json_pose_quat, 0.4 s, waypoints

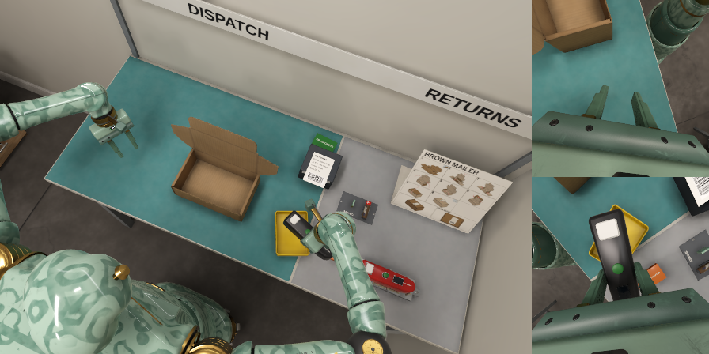R 463 -349 142, 8 20 -98, 93 -37 0, 47. L 484 288 154, -19 -34 -92, -87 49 0, 42. Base. Camera 156 -278 1235, 36 11 -93, 39 -92 5
{"right": {"position": [0.463, -0.349, 0.142], "rotation": [0.060, -0.823, -0.558, -0.087], "gripper": 0.047}, "left": {"position": [0.484, 0.288, 0.154], "rotation": [0.172, 0.494, -0.846, 0.101], "gripper": 0.042}, "base": [0.000, 0.000, 0.000]}

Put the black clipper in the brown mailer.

{"right": {"position": [0.480, -0.182, 0.142], "rotation": [0.068, -0.770, -0.629, -0.084], "gripper": 0.042}, "left": {"position": [0.485, 0.288, 0.154]}}
